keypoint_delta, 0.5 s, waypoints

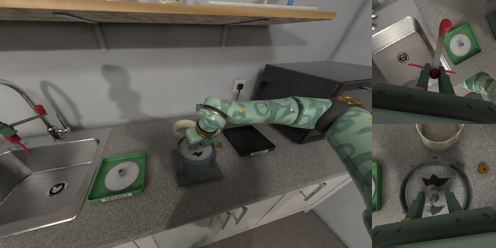R 41 362 363, -17 92 35, 90 0 44, 42. L -469 200 254, 16 94 29, 88 -1 -47, 19. Base. Head -15 35. Camera 482, 0 58 81, 100 0 0

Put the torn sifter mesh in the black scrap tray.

R501499499536500519461500482 L500500500483500509517500491 B500500500
